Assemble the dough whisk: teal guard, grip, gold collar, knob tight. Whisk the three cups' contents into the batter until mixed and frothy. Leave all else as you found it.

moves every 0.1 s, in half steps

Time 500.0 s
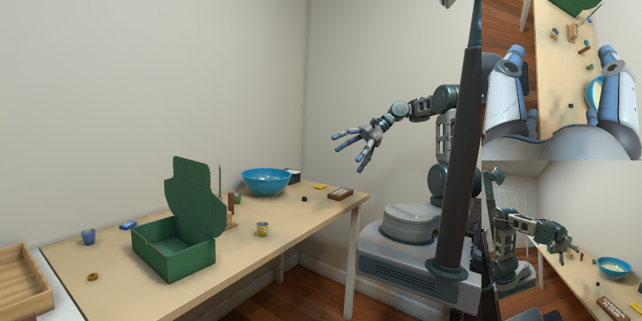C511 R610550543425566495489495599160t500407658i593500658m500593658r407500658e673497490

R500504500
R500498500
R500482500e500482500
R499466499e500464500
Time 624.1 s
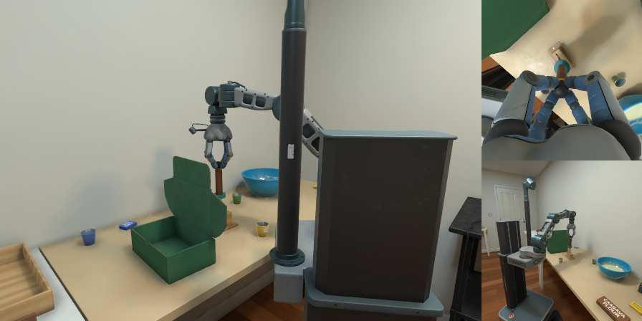C511 R477556523501600500563500577020t500480656i520500657m500519656r481500657e540503497

R501504501501542501500
R503504500500538500500
R499504501500538500500
R500504503500540500500
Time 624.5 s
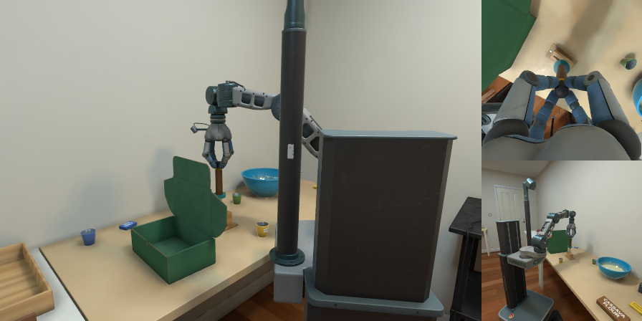C511 R477556523500600500583500556020t500480656i520500657m500519656r481500657e539503497

R503504503500492500500
hold
hold
hold
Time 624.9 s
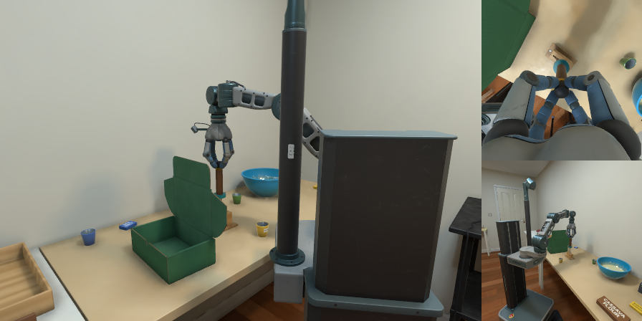C511 R478556524500600500581499559020t500480656i520500657m500519656r481500657e539503497

hold
R500506500499502501500
R500506500499514501500
R500504500500526500500
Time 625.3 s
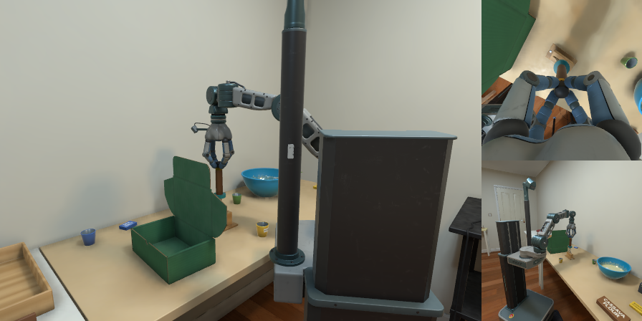C511 R478556523500600500583500556020t500480656i520500657m500519656r481500657e539503497

R499504501500534500500
R500504503500536500500
R501504501500538500500
R501504501500538500500
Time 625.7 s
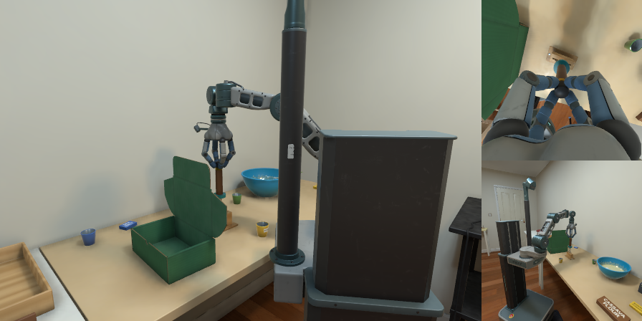C511 R478556523500600500594500534020t500480656i520500657m500519656r481500657e537503496

R500504503500538500500
R500504503500538500500
R500504503500530500500
R500504500500522500500
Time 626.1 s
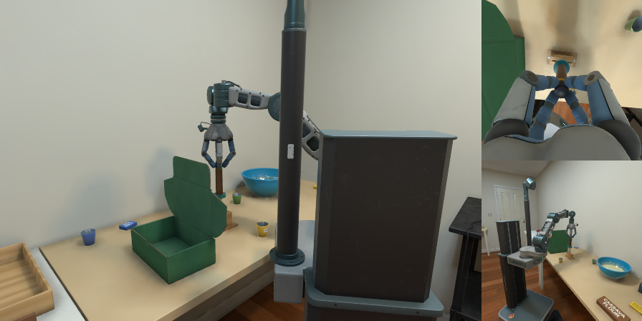C511 R478556523500600500599500512020t500480656i520500657m500519656r481500657e536503496

R500504500500518500500
R500504503500516500500
R500504503500516500500
R501504501500500500500
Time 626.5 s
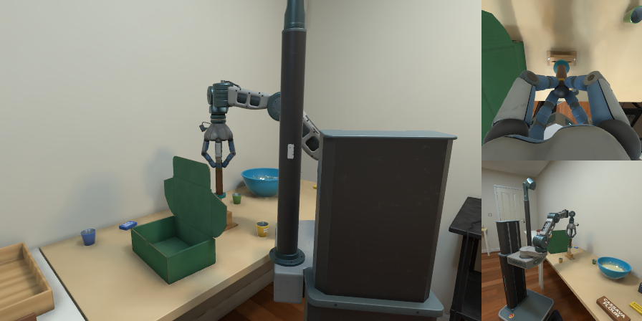C511 R478556523500600500600500503020t500480656i520500657m500519656r481500657e535502496

R501504501
hold
hold
hold
R500504500t500511494i479500488m500480488r522500487
